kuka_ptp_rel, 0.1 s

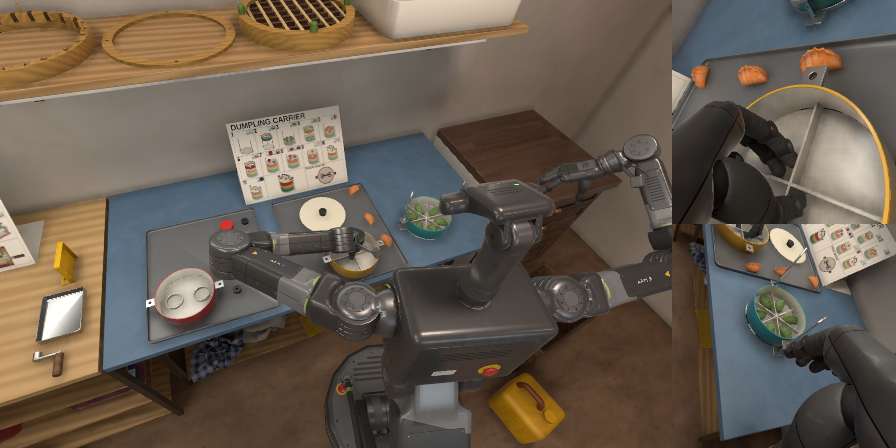R joints 121 85 -92 89 125 -96 -57, 370 -446 272, 0 0 -100, 34 94 0, 96, tips 15 -12 123, 21 106 124, 4 106 125, -13 107 122, -28 104 102. L joints 89 61 -108 136 38 -55 63, 370 153 26, 0 0 -100, -88 48 0, 19, tips 15 -29 124, 24 -63 126, 6 -63 126, -10 -40 66, -22 -39 60. Torso joints 261. Base. Camera -262 324 985, 62 -10 -78, -9 -99 5

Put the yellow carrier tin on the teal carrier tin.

L: GRIP(1.9)
L: SET_thumb({thumb_x 0.0, thumb_y -1.1, thumb_z -1.3})
L: SET_index({index_x -0.3, index_y -1.2, index_z -0.7})
L: SET_middle({middle_x 0.1, middle_y -1.1, middle_z -0.7})
L: SET_ring({ring_x 0.0, ring_y 0.0, ring_z -1.3})
L: SET_little({little_x -0.1, little_y 0.0, little_z -1.3})
